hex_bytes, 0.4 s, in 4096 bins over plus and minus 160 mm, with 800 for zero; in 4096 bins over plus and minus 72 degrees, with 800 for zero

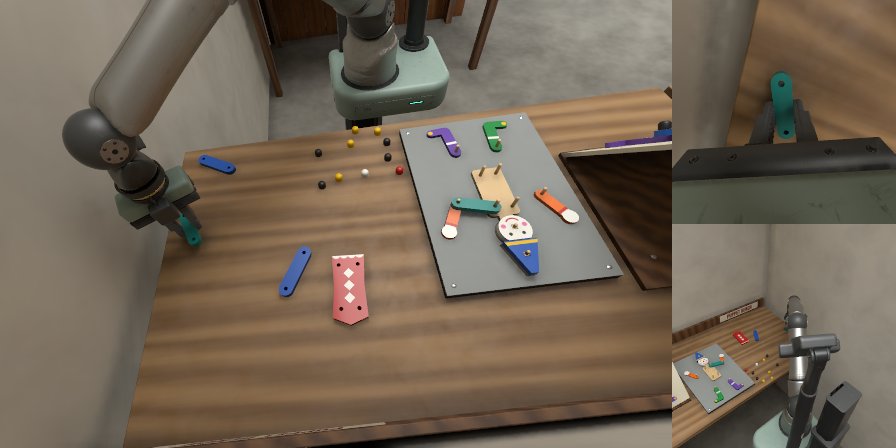R -329 484 295, 0 100 -1, 85 0 52, 21. Camera 517, -8 86 51, 100 9 0

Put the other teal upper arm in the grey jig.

63FB205757F18036F7FFF
